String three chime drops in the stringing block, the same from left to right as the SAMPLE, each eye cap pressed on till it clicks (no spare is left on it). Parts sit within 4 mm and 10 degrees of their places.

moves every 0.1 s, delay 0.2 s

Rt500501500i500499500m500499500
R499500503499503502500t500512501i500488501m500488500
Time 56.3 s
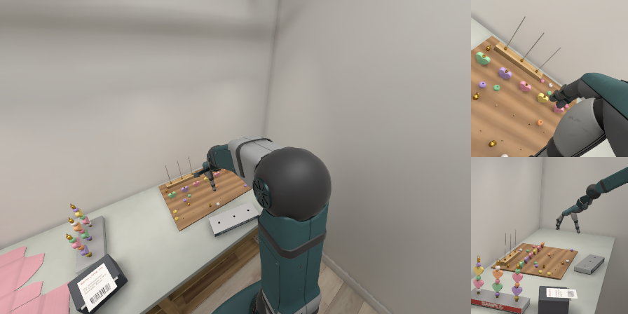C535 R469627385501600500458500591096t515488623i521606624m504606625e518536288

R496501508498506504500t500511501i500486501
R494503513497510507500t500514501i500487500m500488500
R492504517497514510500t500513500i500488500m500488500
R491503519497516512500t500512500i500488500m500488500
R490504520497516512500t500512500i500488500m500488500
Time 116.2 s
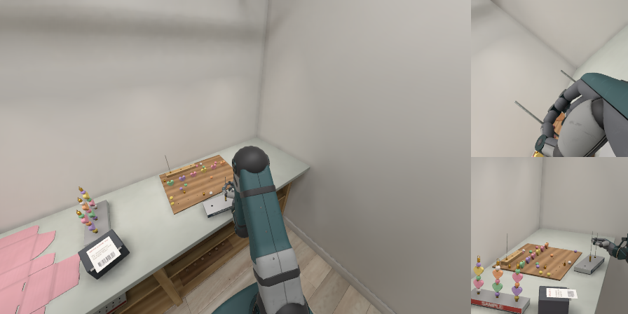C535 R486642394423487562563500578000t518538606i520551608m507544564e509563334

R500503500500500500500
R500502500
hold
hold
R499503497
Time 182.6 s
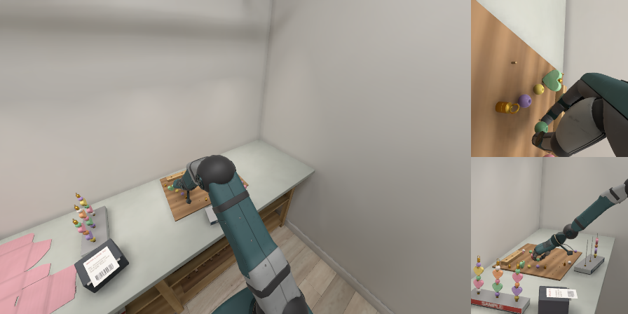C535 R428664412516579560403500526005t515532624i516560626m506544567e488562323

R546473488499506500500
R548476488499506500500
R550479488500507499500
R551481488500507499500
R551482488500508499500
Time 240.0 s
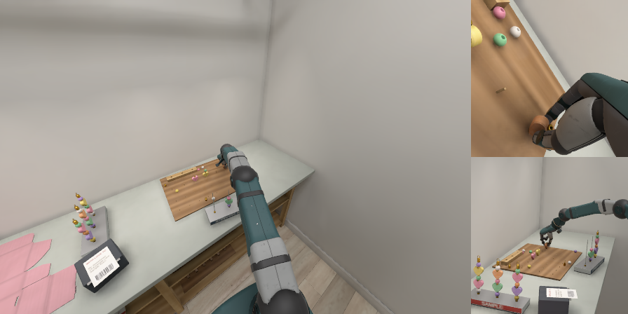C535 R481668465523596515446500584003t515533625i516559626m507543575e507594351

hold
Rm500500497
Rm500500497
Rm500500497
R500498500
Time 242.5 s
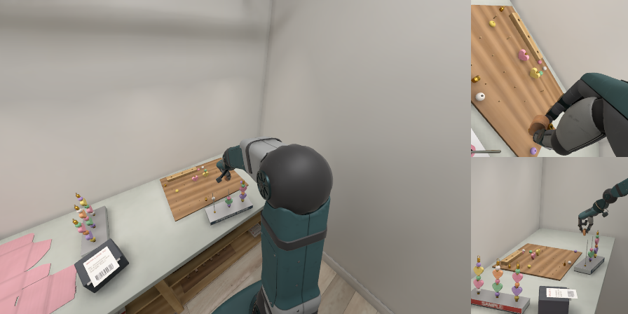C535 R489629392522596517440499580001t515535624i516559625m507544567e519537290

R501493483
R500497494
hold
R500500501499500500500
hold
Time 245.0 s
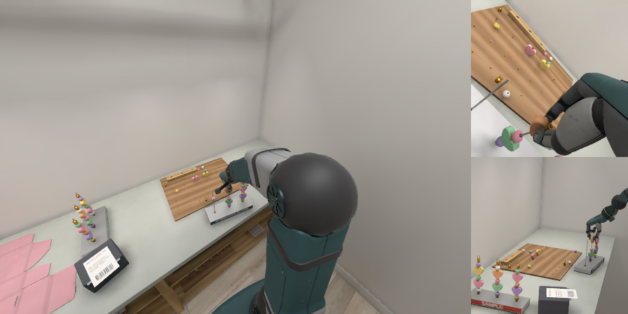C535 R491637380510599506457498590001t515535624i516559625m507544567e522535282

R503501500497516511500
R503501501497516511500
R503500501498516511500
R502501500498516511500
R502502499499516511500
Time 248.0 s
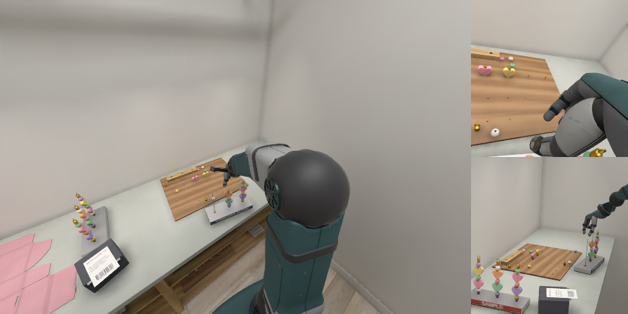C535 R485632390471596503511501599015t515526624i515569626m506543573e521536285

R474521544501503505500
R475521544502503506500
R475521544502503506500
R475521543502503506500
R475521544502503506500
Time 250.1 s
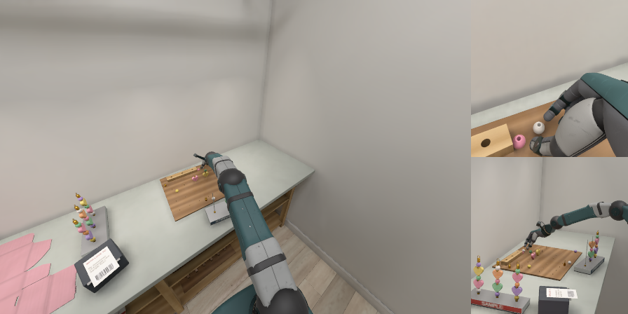C535 R443665463446583515527500596015t515526624i515569626m506543574e496595348

R496518513
R498517506
R500510501
R500503501
hold
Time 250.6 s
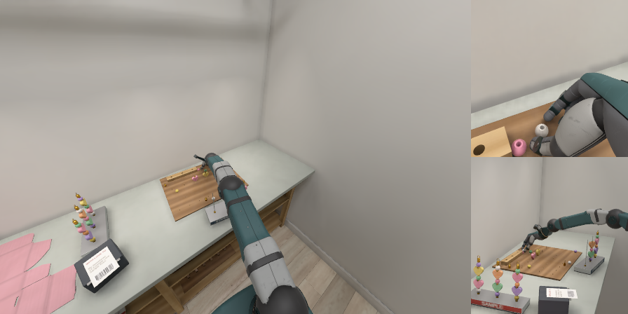C535 R442671467447583515527500596015t515526624i515569626m506543574e495606350

Rt500505500i500494500
hold
Ri500494500
Rt499505500i500493500
Ri500493500
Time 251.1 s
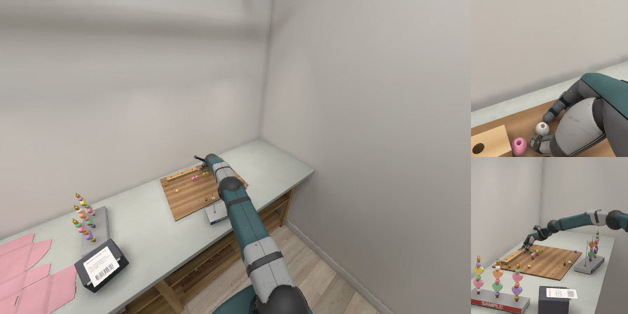C535 R442672467446583515527500596011t516528625i515565626m506544574e495607351

Rt499505500i501492500
Rt500503499i501495498
Rt500506498i501493497m500500497
Rt500505498i501494497
Ri501495498m500500497
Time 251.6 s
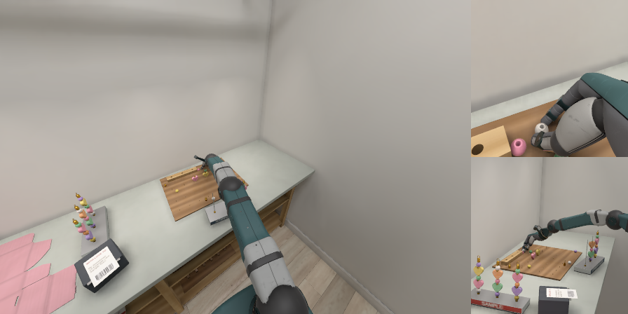C535 R442671467446583516527500596006t516531625i516560627m506544574e495607351

Rm500500497
hold
Rm500500497
R500499500
R500489500
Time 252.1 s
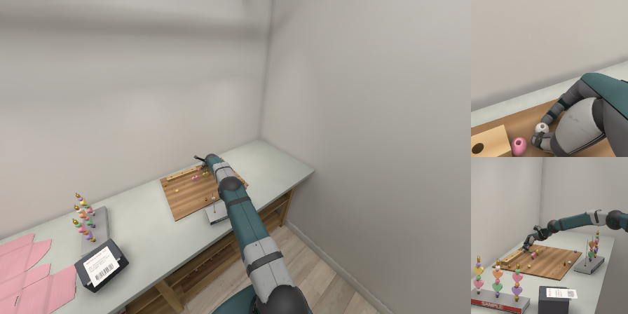C535 R442672467446583515527500596006t516531624i516560626m506544569e495607351

R502478498i500495499m500500498
R509473486500501500500t500504499i500496499m500500499
R518475472
R524477461500501500500m500500501
R526479456500501500500
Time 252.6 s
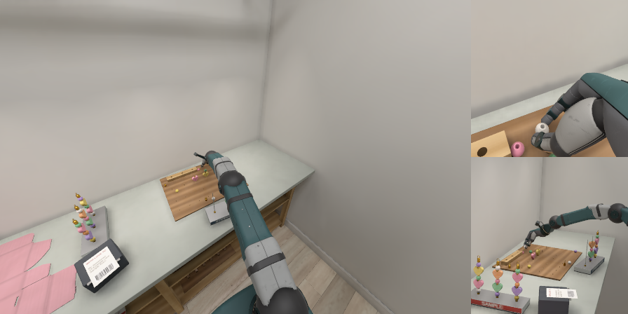C535 R444664463446583516528500596006t516531624i515560626m506544567e496598349

R527481454499502500500
R527481454
R527480454499501499500t500505499i501495499
R527480454499501499500t500506499
R527481454499502500500m500500499
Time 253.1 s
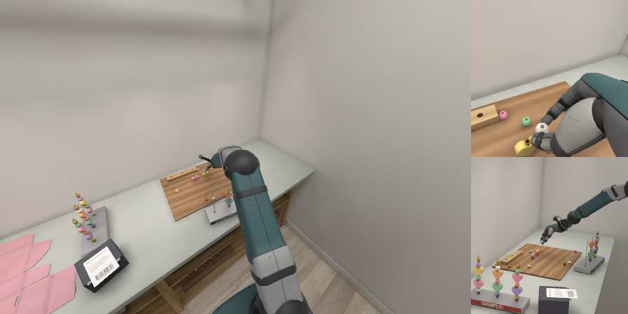C535 R458653441446583518531500595006t516531624i515560626m506544568e503567335

R527481454499502500500i501494498
R526481454499502500500
R526481454499502499500
R527481454499502499500
R527480454499502500500
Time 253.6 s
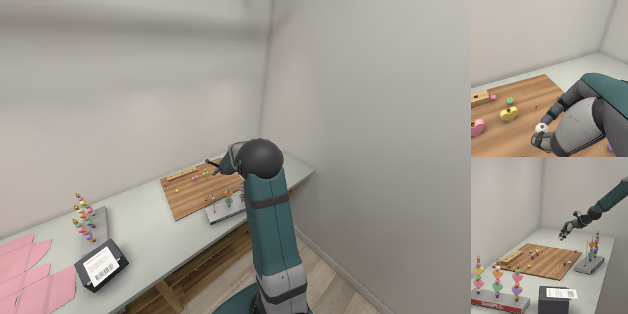C535 R472644418447582520534500594006t516531625i516560626m506544567e511548316

R527480454499503500500
R527481455499503500500
R528483455499503500500
R528484455499503499500
R525488461499503499500
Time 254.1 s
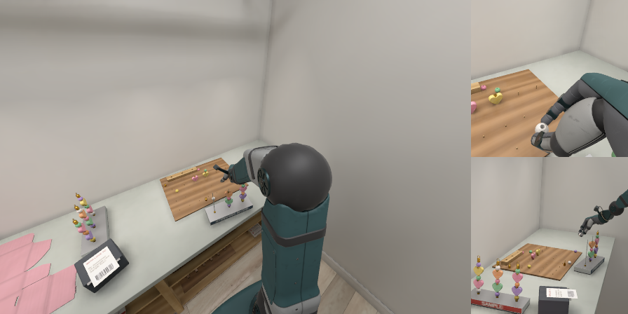C535 R486634394448583522539500592006t516531625i516560626m506544567e520537292

R520492469499503500500
R512496482
R505498493500501500500
Rt500504499i500496499
Ri500497499
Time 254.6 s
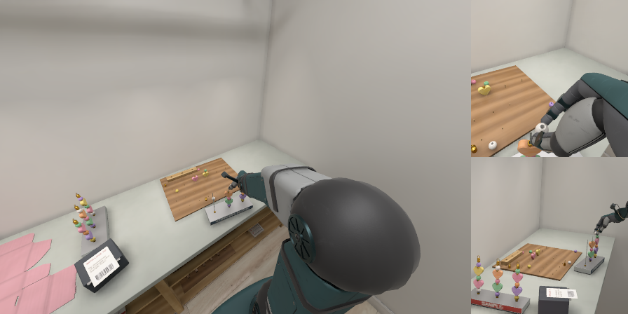C535 R496629379450583525544500590006t516531625i516560626m506544567e525535270

hold
R500500500m500500501
hold
R497501502499499500500
R493502504500498500500
R491503505500498500500
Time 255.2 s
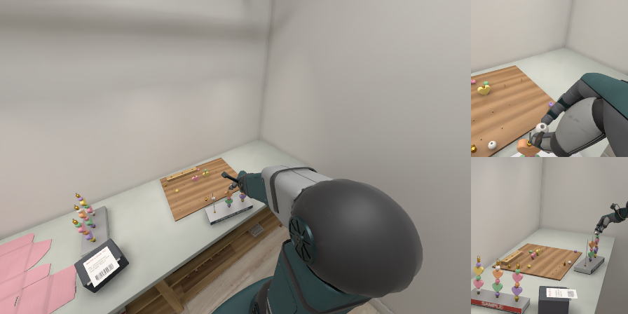C535 R496629379450583525544500590006t516531625i515560626m506544568e525535269

R491503504500498500500
R494505503
R497507502
R499510500
R499513499
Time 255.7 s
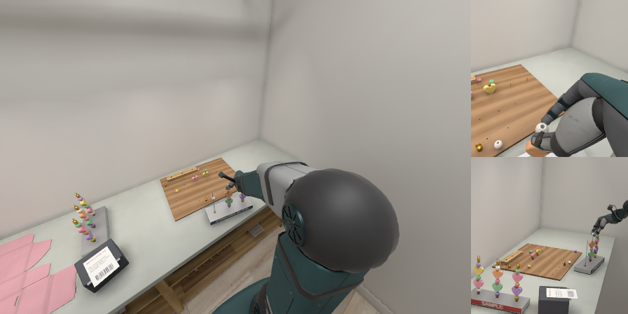C535 R492631381449583523541500591006t516531625i515560626m506544568e524535273

R500514500
R500514500
R500510500
hold
hold
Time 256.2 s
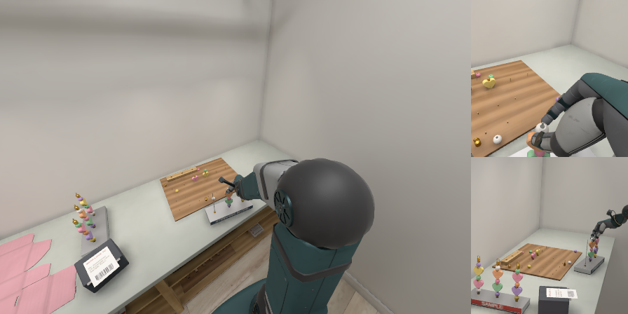C535 R492638381449583523541500591006t516531625i515560626m506544568e523535279

hold
Rt500503499i500498499
Rt500501500i500499500
Rt500498500i500502500
Rt500496500i500504500
Rt500493500i500508500m500500501
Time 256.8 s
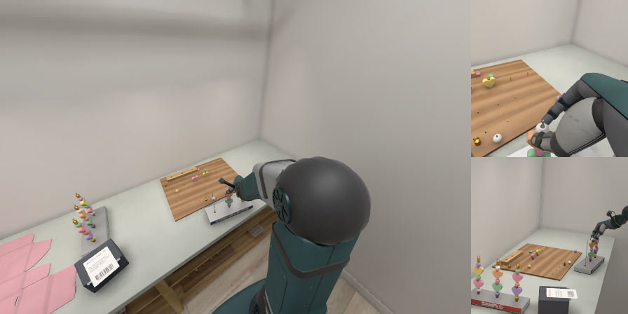C535 R492638381449583523541500591006t516531625i515561626m506544568e523535280

Rt500495500m500500502
Rt500498500i500504500m500500502
Rm500500502
R499495500500499499500m500500502
R496483502500498498500m500500502
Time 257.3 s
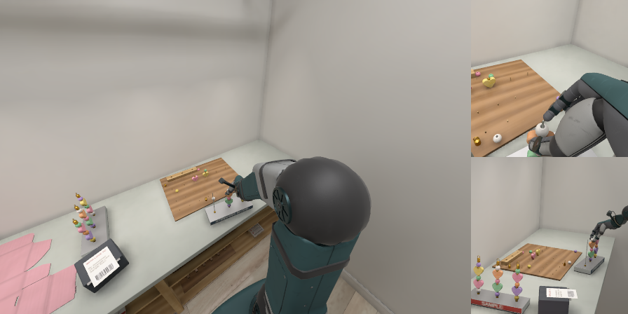C535 R492638381449583523541500591017t516525625i516569626m506544570e523535280

R490475505499495497500t500503499i500498499m500499504
R480480509498490493500t500507499i500494499m500499501
R472491512497486490500t499501500i499499500m500500502
R468502514498484489500t500503499i500497499m500500499
R468507513499483489500t499500500i500499500m500500501
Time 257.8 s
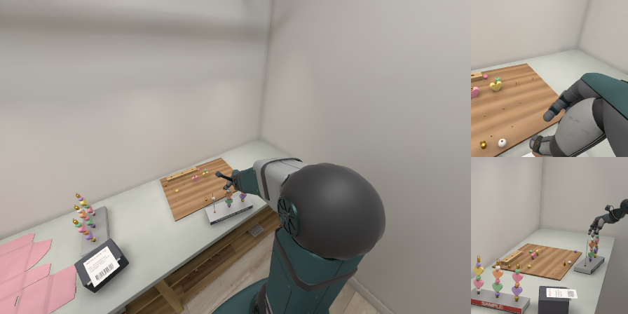C535 R488631383452586518534499594012t516528624i516567625m506543573e523535277

R468509512500483489500t500502500i500498500
R468509512500483490500t500503500i500497500m500500498
R469509512501484490500i500496499m500500497
R469509511501483490500t500499500i500501500m500500501
R469509511502483490500i500502501
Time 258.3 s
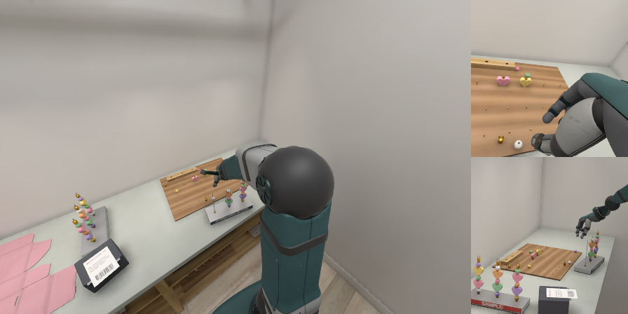C535 R473634389467594504505498600008t515531624i515564625m507543573e518537290

R470509511503483490500
R470509510503483491500
R470509510504483491500
R470509510504483491500
R470509510505483491500
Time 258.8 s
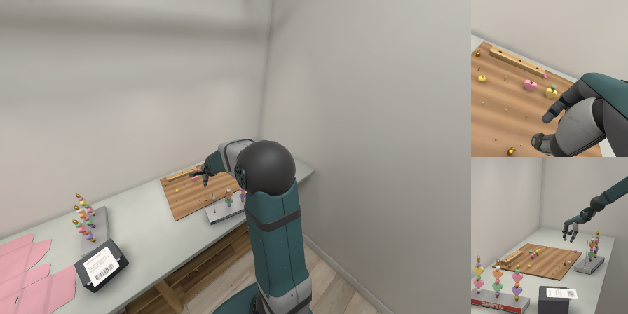C535 R459639395484599499474497597009t515530624i516565626m507543574e510541301

R471509510506484492500
R470509509506484492500
R470509509507483492500
R469510510507483492500
R469510510508484493500
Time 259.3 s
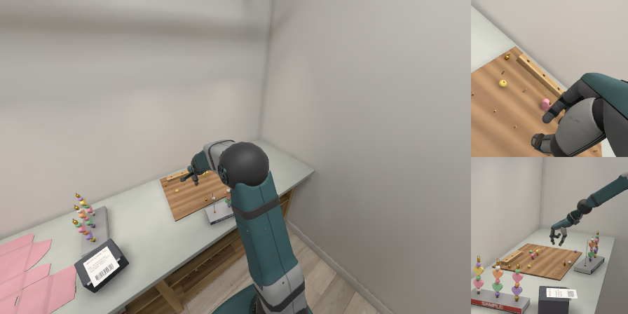C535 R445644400500600505446495584009t515530624i516565626m507543574e502547310

R469511510509484493500
R469511510510484494500
R468511510510484494500
R467511510510484494500
R466512510511485494500
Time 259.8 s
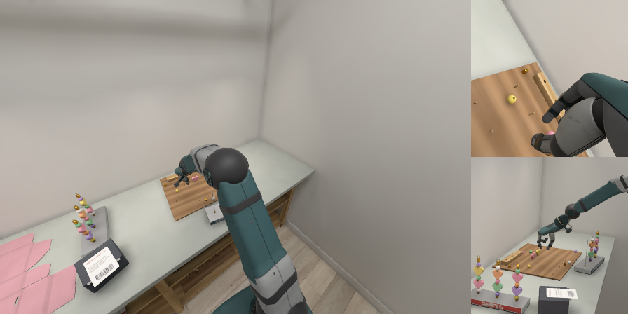C535 R429649407509597521423494564009t515530624i516565626m507543574e493555317

R465513511512485495500
R464513512513485496500
R463513512513486496500
R463514512514486496500
R461515513515487497500
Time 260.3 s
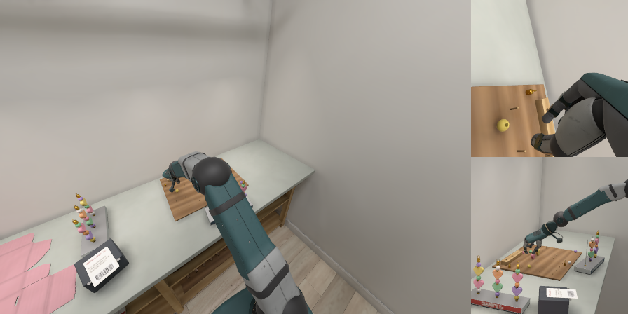C535 R412655413511590542408493539009t515530624i516565626m507543574e483566323

R463514512514488498500
R468512510512490499500
R477508507509493499500
R488504504505497500500
hold
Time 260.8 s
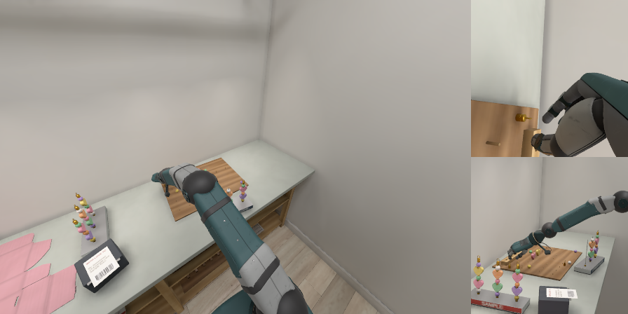C535 R394662421504577563402492517009t515530624i516565626m507543574e474581328

hold
hold
hold
R499507500
R499513500
R499516501
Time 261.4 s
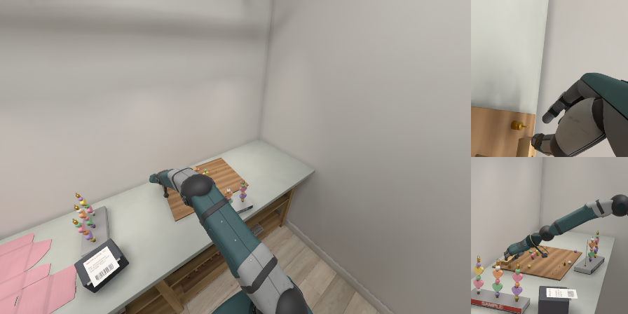C535 R391663422503574567401491513009t515530624i516565626m507543574e472584328

R500513501
R500509500
hold
hold
Rt500504501i500494500
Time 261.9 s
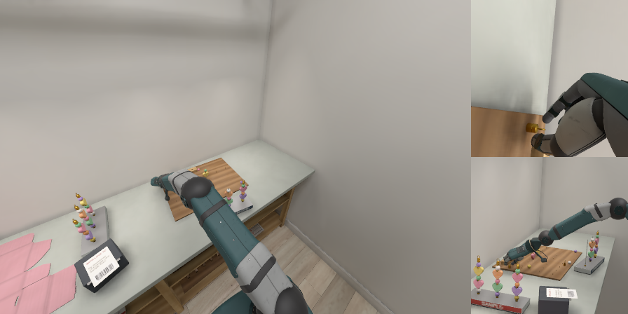C535 R390669422503574567401491513009t515530624i516565626m507543574e471588329

hold
Rt500504500i500494500
Rt500506500i501494500
Ri501494500
Rt500505500i501494500
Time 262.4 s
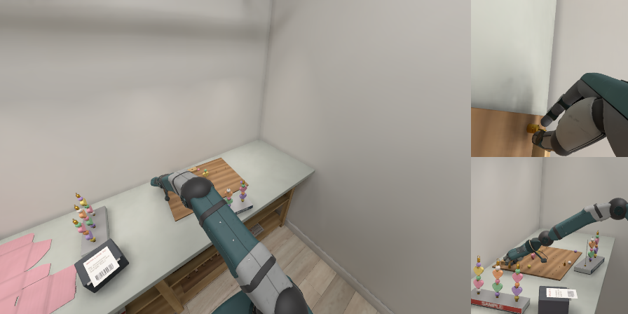C535 R390669422503574567401491513002t515534625i516558626m507543574e471588329

hold
Rt500504498i501495498m500500499
Rm500500497
Rt501506498i501494498
Rm500500497
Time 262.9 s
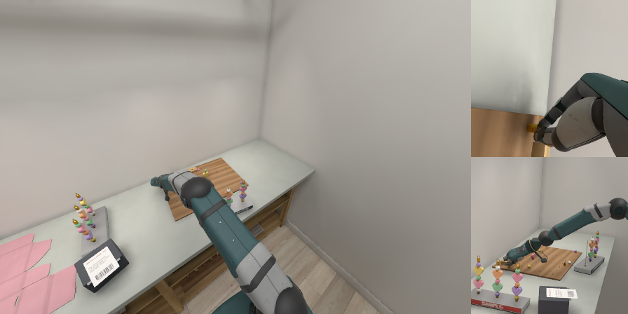C535 R390669422503574567401491513000t515538624i517553626m507543574e471588329

R501498500m500500497
R501488500
R504476499t500505499i500494498m500501498
R519472492501501500500
R536475485500502500500
